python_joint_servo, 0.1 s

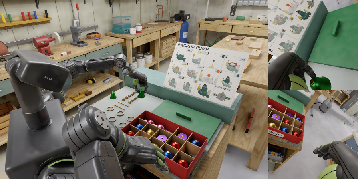R joints 145 78 -72 142 -59 108 -110, 217 -258 1125, 0 0 -100, 100 0 0, 96, tips 15 -12 123, 21 106 124, 4 106 125, -13 107 122, -28 104 102. L joints 106 61 -95 94 91 -60 12, 554 283 997, 3 -1 -100, -92 40 -3, 12, tips 15 -28 124, 15 -66 125, 7 -44 67, -10 -40 60, -21 -39 54. Torso joints 343. Base. Camera 72 -526 1531, 41 77 -48, 87 -49 -3
right.servo_j([2.522, 1.363, -1.251, 2.480, -1.022, 1.884, -1.926])
right.gripper.move(0.096)
right.move_thumb(0.015, -0.012, 0.123)
right.move_index(0.021, 0.106, 0.124)
right.move_middle(0.004, 0.106, 0.125)
right.move_ring(-0.013, 0.107, 0.122)
right.move_little(-0.028, 0.104, 0.102)
left.servo_j([1.842, 1.060, -1.656, 1.647, 1.584, -1.044, 0.207])
left.gripper.move(0.012)
left.move_thumb(0.015, -0.028, 0.124)
left.move_index(0.015, -0.066, 0.125)
left.move_middle(0.007, -0.044, 0.067)
left.move_ring(-0.010, -0.040, 0.060)
left.move_little(-0.021, -0.039, 0.054)
torso.move(0.343)
base.move(0.000, 0.000, 0.000)

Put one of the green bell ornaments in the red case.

left.servo_j([1.851, 0.971, -1.644, 1.710, 1.513, -1.067, 0.378])
left.gripper.move(0.000)
left.move_thumb(0.015, -0.035, 0.123)
left.move_index(0.016, -0.060, 0.124)
left.move_middle(0.007, -0.044, 0.065)
left.move_ring(-0.010, -0.041, 0.059)
left.move_little(-0.021, -0.040, 0.053)
